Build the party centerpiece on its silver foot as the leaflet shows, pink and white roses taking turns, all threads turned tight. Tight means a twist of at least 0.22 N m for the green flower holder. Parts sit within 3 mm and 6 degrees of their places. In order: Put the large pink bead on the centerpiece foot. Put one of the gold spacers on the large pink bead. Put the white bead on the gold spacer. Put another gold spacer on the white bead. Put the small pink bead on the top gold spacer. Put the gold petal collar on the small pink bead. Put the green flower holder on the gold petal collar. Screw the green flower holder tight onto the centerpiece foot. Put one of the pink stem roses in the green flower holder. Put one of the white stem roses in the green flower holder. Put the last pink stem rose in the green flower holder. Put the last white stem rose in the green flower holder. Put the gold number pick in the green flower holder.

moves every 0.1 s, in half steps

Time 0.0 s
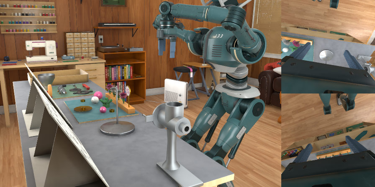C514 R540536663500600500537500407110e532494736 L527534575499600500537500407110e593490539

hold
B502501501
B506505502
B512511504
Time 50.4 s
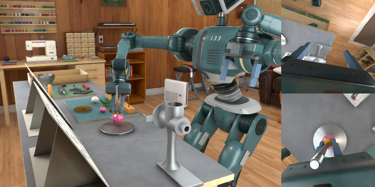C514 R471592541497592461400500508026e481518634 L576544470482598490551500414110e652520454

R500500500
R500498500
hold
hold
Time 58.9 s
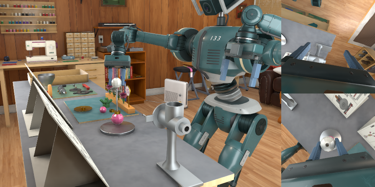C514 R471561541497592461400500508044e482509637 L576544470482598490551500414110e652520454

hold
R500528500
R500560500
R500582502
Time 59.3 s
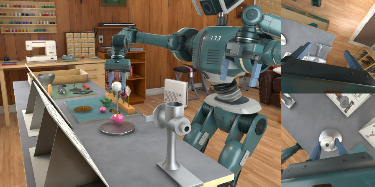C514 R471567541497592461400500508044e482512637 L576544470482598490551500414110e652520454

R500588502500498500500
R502582502
R502566502e498518492
R500546502e498512492 Le500502500
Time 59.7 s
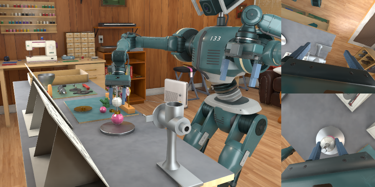C514 R471584541497592461400500508044e481519635 L576544470482598490551500414110e651520454

R502530502
R501514504
hold
R503502504
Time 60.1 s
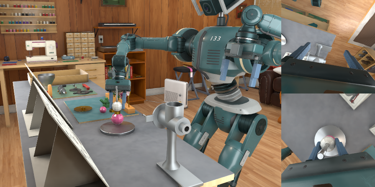C514 R471588541497592461400500508044e481520635 L576544470482598490551500414110e652520454

hold
R502502502502500500513
hold
R502498502
hold
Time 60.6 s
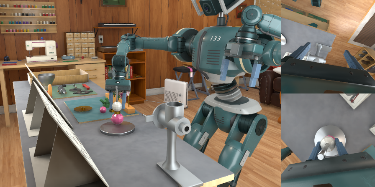C514 R472588541497592461400500508049e481520635 L576544470482598490551500414110e651520454

hold
hold
hold
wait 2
R498468500
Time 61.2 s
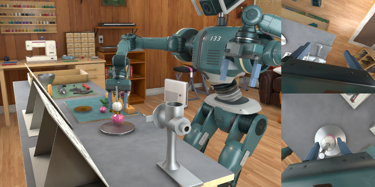C514 R472588541497592461400500508057e481520635 L576544470482598490551500414110e651520454

R499440504500496500500
R496438519500486500500
R492456540500472500500
R484478571500450500500
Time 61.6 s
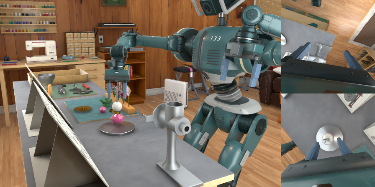C514 R471576545501592461400500497057e482517640 L576544470482598490551500414110e651520454

R479498596502428498500
R477514609502414498500e518546556 Le500500502
R478524611500406500500e517556541
R479538615502400500500
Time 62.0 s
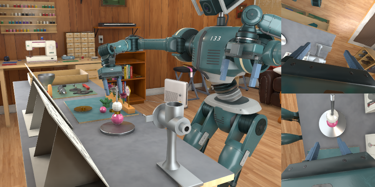C514 R466578568523592469420500440057e486525652 L576544470482598490551500414110e652520454

R477546617502394500500
R473556618502396500500
R474568614502404500500
R479574594502422500500
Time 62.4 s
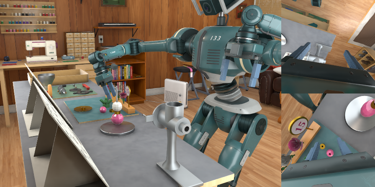C514 R461589592539592492482499402057e487529654 L576544470482598490551500414110e652520454

R487570556502450502500
R493554526502474502500
R498528509
R498508502
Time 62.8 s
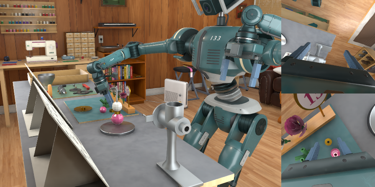C514 R459600600540592502506500400057e487533653 L576544470482598490551500414110e652520454

hold
hold
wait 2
R500500498
hold
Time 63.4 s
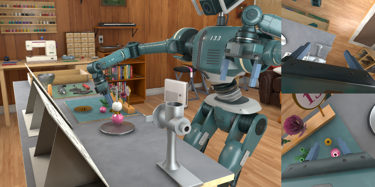C514 R459600600539592502506500400057e487533653 L576544470482598490551500414110e652520454

hold
hold
R503520504500500500487
R505540505
R503544505
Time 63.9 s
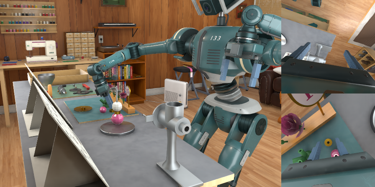C514 R460604600539592502505500400044e487534653 L576544470482598490551500414110e652520454

R500536502
R500520500
hold
hold
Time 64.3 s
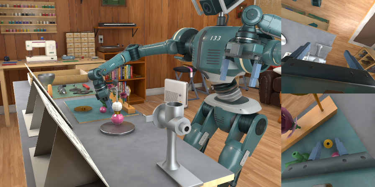C514 R460609601539592502505500400044e487536652 L576544470482598490551500414110e652520454

R500500500500500502460
R500500500500500500460
R500500502500500500460
hold
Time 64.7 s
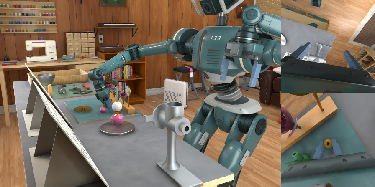C514 R460609601539592502505500400025e487536652 L576544470482598490551500414110e652520454

R500500500
hold
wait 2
R501472496500504500500
R503442487500514500500e500472512
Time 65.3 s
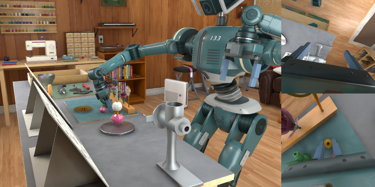C514 R460607600539592502504500400025e487535652 L576544470482598490551500414110e652520454

R507420464500534500500
R514412438500552500500
R518410419498568500500
R520412408498580498500
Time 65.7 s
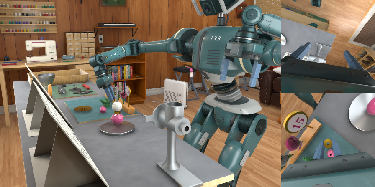C514 R462589589536592488469500405025e487529655 L576544470482598490551500414110e651520454

R521414402498590498500
R520418398498594500500
R519420396498596500500e491468486
R517424396498592498500e488462472
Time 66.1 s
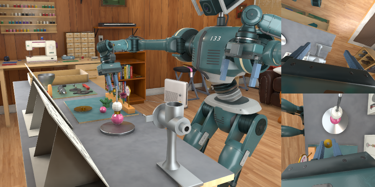C514 R467571567521592468416500446025e486523653 L576544470482598489551500414110e651520454

R517428396498586498500
R519434402498576498500
R517448415498556500500
R513466434500538500500
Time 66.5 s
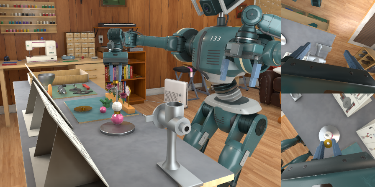C514 R470557546501592461400500497025e482516641 L576544470482598490551500414110e651520454

R508490460500522500500
R505510483
R501512496
R500506498500502498500
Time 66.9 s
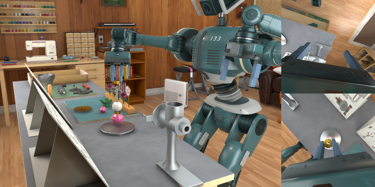C514 R472557541497592461400500507025e481515636 L576544470482598489551500414110e651520454

hold
R500500500500500500500
hold
hold
R500500502
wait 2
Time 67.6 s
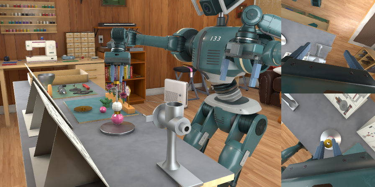C514 R472557541497592461400500507025e481515636 L576544470482598490551500414110e651520454

hold
R498508500
R498516500
R498518500
R500516500
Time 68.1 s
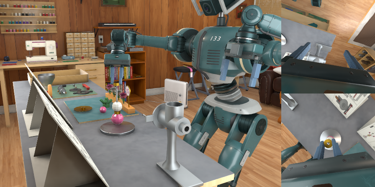C514 R471560541497592461400500508025e481516636 L576544470482598490551500414110e651520454

R500512500
R500510500
hold
hold
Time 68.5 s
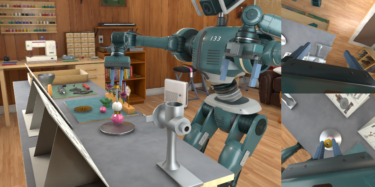C514 R471562541497592461400500508025e481517636 L576544470482598490551500414110e651520454

hold
R500530500
R500558500
R500570500e499524504
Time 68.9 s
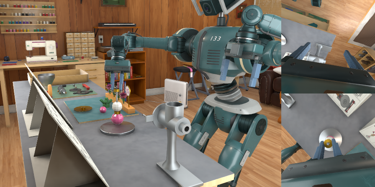C514 R471568541497592462400500508025e481519636 L576544470482598490551500414110e651520454

R500562500e500518502
R500546500
R500530500
R500514500
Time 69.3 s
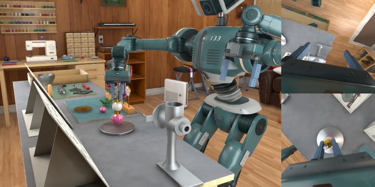C514 R471578541497592461400500508025e481523636 L576544470482598490551500414110e652520454

hold
hold
R500502502500500500513
R500500502
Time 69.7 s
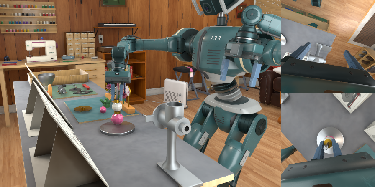C514 R471578541497592461400500508025e481523637 L576544470482598490551500414110e652520454

hold
hold
hold
hold
hold
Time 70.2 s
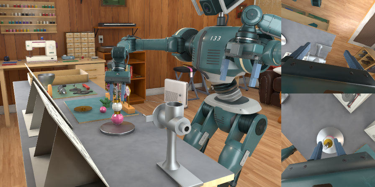C514 R471578541497592461400500508038e481523637 L576544470482598490551500414110e652520454

R500474500500500500515
R500452500
R500452510
R497466525500504500500
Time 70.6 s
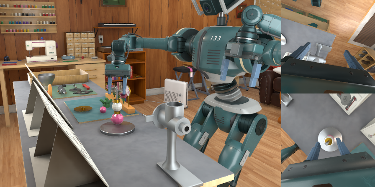C514 R471570542497592461400500508053e481520638 L576544470482598490551500414110e652520454

R492482553500510500500
R484494581500516500500
R474508601500522500500
R463522608500526498500
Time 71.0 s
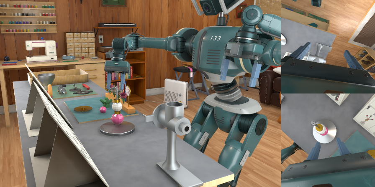C514 R467570560491592462402500521053e486520653 L576544470482598490551500414110e652520454

R455532607500530498500
R448540607500532500500
R445550599502532500500
R441558590502530500500
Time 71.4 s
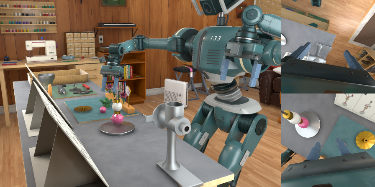C514 R456579583483592465410500544053e496524669 L576544470482598490551500414110e652520454

R443568579500526500500
R452574565500520500500e514506518
R470570541500514502500
R485554517500508502500
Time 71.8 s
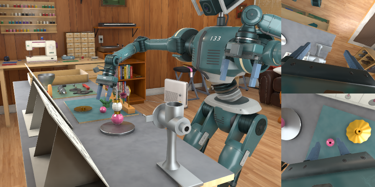C514 R447594594478592467417500555053e499526673 L576544470482598490551500414110e652520454

R495532505
R498510500
hold
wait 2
R502526502
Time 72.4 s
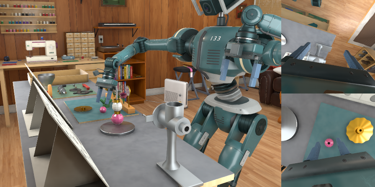C514 R446597595478592468417500556053e499526673 L576544470482598490551500414110e652520454

R504552501500502500500
R502560502
R500548502
R500528502
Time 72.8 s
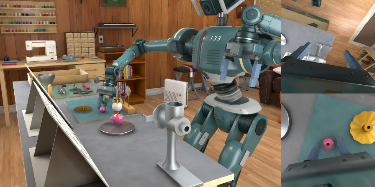C514 R447608595478592468418500557053e498529671 L576544470482598490551500414110e652520454

R500510500
hold
hold
R500498500500500500460
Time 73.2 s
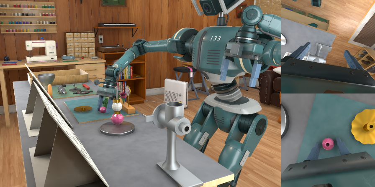C514 R447609595478592468418500557053e498530671 L576544470482598490551500414110e652520454

R500498500500500500460
R500500500500500500460
R500500500500500500460
hold
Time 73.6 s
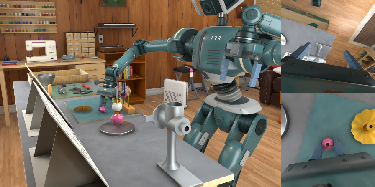C514 R447609595478592468418500557034e498530671 L576544470482598490551500414110e652520454

hold
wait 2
R501472496500498500500
R506442489500496500500
R514420469500490500500
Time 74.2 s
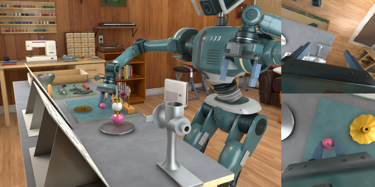C514 R448601593478592467416500555034e498528672 L576544470482598490551500414110e652520454

R524412446500484500500
R530410428500478500500e479480476
R536412417502474500500e470478463
R539416412502472500500e464478452
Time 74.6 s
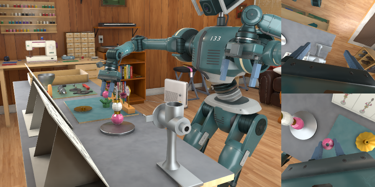C514 R455582577484592465408499540034e494524667 L576544470482598490551500414110e651520454

R541418410500472500500e464478442
R540420408498472500500e464476436
R540426408500472498500e465474428
R542430406500474498500e467472421
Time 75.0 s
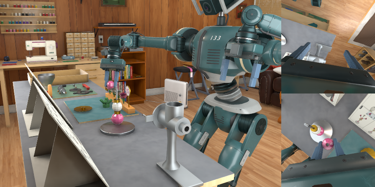C514 R464565558493592462402500520034e487519653 L576544470482598490551500414110e652519454

R540434408500478500500e473468420
R535448421500484500500
R528466437498488500500
R517490462498494500500
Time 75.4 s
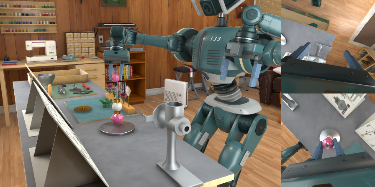C514 R471555542497592461400500508034e482514638 L576544470482598490551500414110e651520454

R507510482
R503512495
hold
R500500500
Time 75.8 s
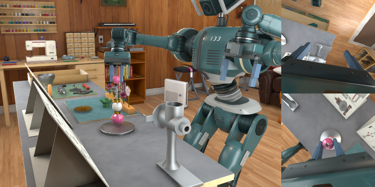C514 R471557541497592461400500508034e481514636 L576544470482598490551500414110e651520454

hold
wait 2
R500508502
R500514502
R500516502
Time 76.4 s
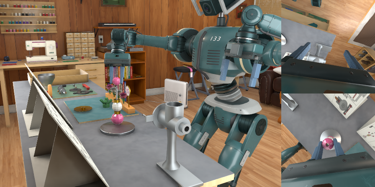C514 R471559541497592461400500508034e481515637 L576544470482598490551500414110e651520454

R500516500
R500514500
R500510500
R500506500
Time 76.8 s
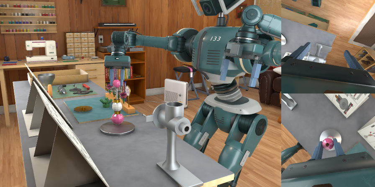C514 R471561541497592461400500508034e481516637 L576544470482598490551500414110e651520454

hold
hold
hold
R500524500
R500548500
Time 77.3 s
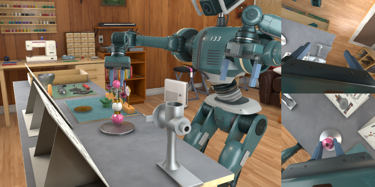C514 R471563541497592461400500508034e481517637 L576544470482598490551500414110e651520454

R500556502
R500548502
R500538500
R500526500
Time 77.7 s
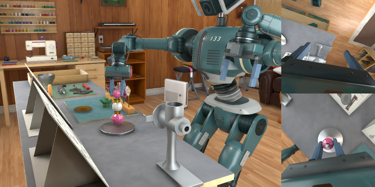C514 R471574541497592461400500508034e481521637 L576544470482598490551500414110e651520454

R500514500
R500504502
hold
hold
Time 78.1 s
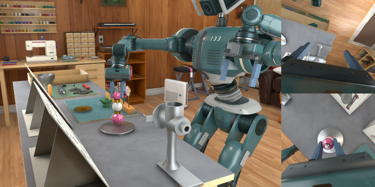C514 R471575541497592461400500508034e481522637 L576544470482598490551500414110e651520454

R500502502502498500513
R500500500
R500498500500500500500
hold
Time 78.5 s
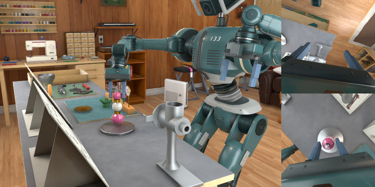C514 R471575541497592461400500508047e481522637 L576544470482598490551500414110e651520454

hold
hold
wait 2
R500474500
R498448502
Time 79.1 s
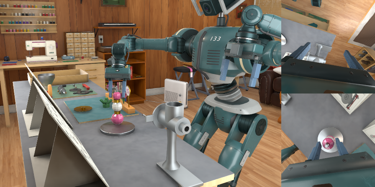C514 R471573541497592461400500508047e481521637 L576544470482598490551500414110e651520454

R497450517500502500500e505472513
R491470537500506500500
R475490568500514500500
R457502597500522500500
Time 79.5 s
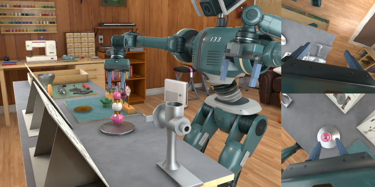C514 R469565549494592461401500513047e483518645 L576544470482598490551500414110e651520454

R441518610500528500500
R429528613500532500500
R420534608502536498500e536508568
R413538604502538500500
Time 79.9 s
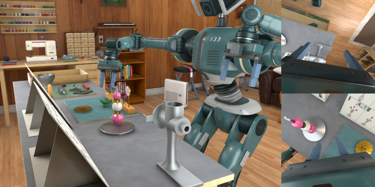C514 R454571573486592464407500536047e491521662 L576544470482598490551500414110e651520454

R410542596500538502500
R409548594500538500500
R405552593500538500500
R407556584500534502500
